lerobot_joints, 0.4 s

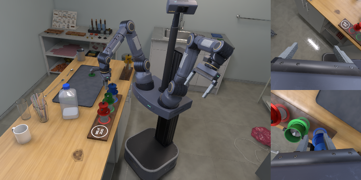R joints -18 20 -8 105 -20 60 31, 425 -179 180, 0 0 -100, -18 -98 0, 46. L joints 58 -22 3 81 19 88 -61, 274 458 470, 56 -4 -83, -8 -100 0, 110. Torso joints 577. Base. Camera 1010 888 992, -52 -63 -57, -80 60 6
{"right_j1.pos": -17.9, "right_j2.pos": 20.2, "right_j3.pos": -7.9, "right_j4.pos": 104.8, "right_j5.pos": -19.5, "right_j6.pos": 60.4, "right_j7.pos": 31.1, "right_grip.pos": 42, "left_j1.pos": 57.8, "left_j2.pos": -22.1, "left_j3.pos": 3.0, "left_j4.pos": 81.1, "left_j5.pos": 19.5, "left_j6.pos": 87.7, "left_j7.pos": -60.6, "left_grip.pos": 100, "t1.pos": 576.8, "forward.pos": 0.0, "left.pos": 0.0, "turn_left.pos": 0.0}

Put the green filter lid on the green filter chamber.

{"right_j1.pos": -6.8, "right_j2.pos": 14.7, "right_j3.pos": -12.6, "right_j4.pos": 109.8, "right_j5.pos": -20.4, "right_j6.pos": 55.7, "right_j7.pos": 16.9, "right_grip.pos": 33, "left_j1.pos": 57.8, "left_j2.pos": -22.1, "left_j3.pos": 3.0, "left_j4.pos": 81.1, "left_j5.pos": 19.5, "left_j6.pos": 87.7, "left_j7.pos": -60.6, "left_grip.pos": 100, "t1.pos": 576.8, "forward.pos": 0.0, "left.pos": 0.0, "turn_left.pos": 0.0}
